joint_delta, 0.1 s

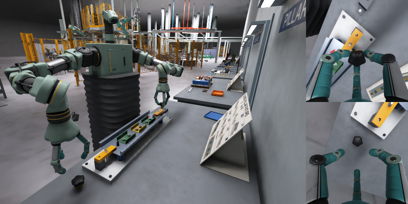R joints 64 67 -64 76 -135 108 141, 481 -539 144, 0 1 -100, 98 19 0, 69, tips 0 -43 147, 37 21 147, -37 22 146. L joints 69 32 -77 121 -149 124 119, 404 114 144, 1 0 -100, 22 97 0, 37, tips 0 27 147, 23 -14 147, -22 -13 146. Torso joints 449. Base. Camera 951 -680 492, -59 74 -33, 78 62 1

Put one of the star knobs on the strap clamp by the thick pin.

R501500500500500501500499t500500500i500500500m499500500 L490488486541485514669485t500485494i482512491m514508493 B500500500
